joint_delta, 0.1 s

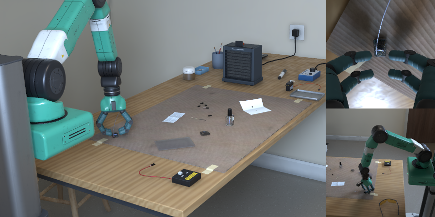R joints -16 55 109 -8 22 69, 483 106 14, -8 -8 -99, 69 -72 0, 25, tips 18 -21 131, 18 20 130, -18 20 131, -18 -20 131. Torso joints 804. Camera -916 -1122 752, 77 55 -33, 57 -82 -4

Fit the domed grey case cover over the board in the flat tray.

R500480505505514495508t500496500i500504500m500505500r500496500
